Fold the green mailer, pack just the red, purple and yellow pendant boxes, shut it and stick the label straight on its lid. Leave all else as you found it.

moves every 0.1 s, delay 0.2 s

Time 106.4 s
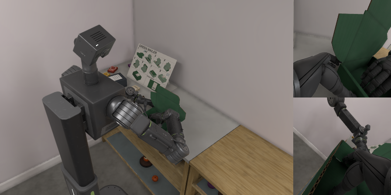C536 R514756529488598514436482575080t512494604i517588605m503588606r489590602l477587586e536708433 L511750556538550422411496454081t513510602i518411604m504410605r489410602l476412585e407719548

R493502507t499496499i501502499 L501500498
R493502507m500501499 Lt501496501
R493501507501500501500m500502499 L503500496t500497500
R492501507503500503500 L503501495t501498500
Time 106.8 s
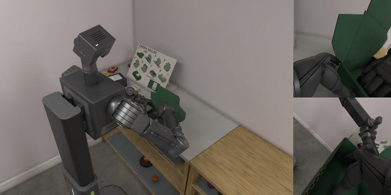C536 R512757531499600501435499576080t513490603i518587605m504587606r489590602l477587586e537707441 L511750556538550422411496454081t513509603i518411604m504410605r489410602l476412585e407719548

R491501508504500503500i500506498m499508499 L504502494
R490501509504500503500i500509497m499511498r500504499e497501505 L504503494
R490500510i500512496m499514498r500506499e498501507 L504503493t505496501
R491499509i500514495m499517497r500508498 L504503493
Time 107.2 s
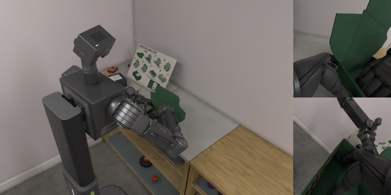C536 R510757533496600504435494576078t512489603i518581607m504580607r490585603l477587586e536707442 L511750556537550422411496455081t509511602i518411604m504410605r489410602l476412585e408718548

R492498507501500501500i500514495m499519496r500509498 L504503493t507495502
R494498506i500512495m499519495r500508498 Lt507495501
R495499504499500499500i500507497m499519495r500504499 Lt508495502
R495500504497499497500i500507497m498519494r499504498
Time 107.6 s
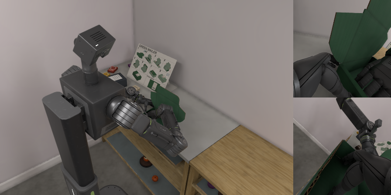C536 R509757535495600506436492576080t512489603i518588604m504583607r490590603l477587586e536708443 L512750556537550422410496456081t509513601i518411604m504410605r489410602l476412585e409718548

Rm498520494 Lt510493502
Rm498520493 Lt511492503
R495500504499500499500m498520493 Lt512492503
Rm498521492 Lt513492502
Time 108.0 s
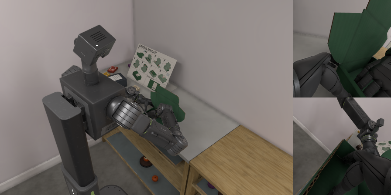C536 R509757535497600504435495576080t512489603i518590604m504585607r490591602l477587586e536707444 L512750556536550422410496456081t508513601i518411604m504410605r489410602l476412585e409718548

Rm498521492
Rm498522492 Lt514492503
Rm498522491r500501500 Lt515492502
Ri499504498m497523491
Lt516491502
